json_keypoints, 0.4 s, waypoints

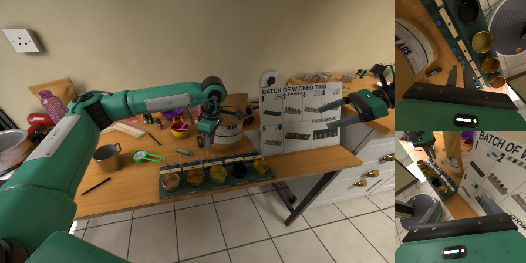R 697 -264 233, 3 77 -64, 100 -4 0, 100. L 562 114 124, 0 0 -100, -98 19 0, 16. Base. Head 18 38. Camera 137 27 517, 75 24 -62, 31 -95 0
{"right": {"points": [693.0, -356.0, 310.0, 636.7, -261.2, 233.6, 756.6, -266.4, 233.1]}, "left": {"points": [562.2, 114.2, 243.9, 544.7, 117.5, 123.9, 579.8, 110.8, 123.9]}, "base": [0.0, 0.0, 0.000], "head": [0.313, 0.662]}

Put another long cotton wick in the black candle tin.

{"right": {"points": [693.3, -356.9, 309.6, 637.1, -262.3, 232.8, 757.0, -267.3, 232.7]}, "left": {"points": [561.2, 120.3, 228.6, 543.5, 124.0, 108.6, 578.6, 117.3, 108.5]}, "head": [0.311, 0.663]}
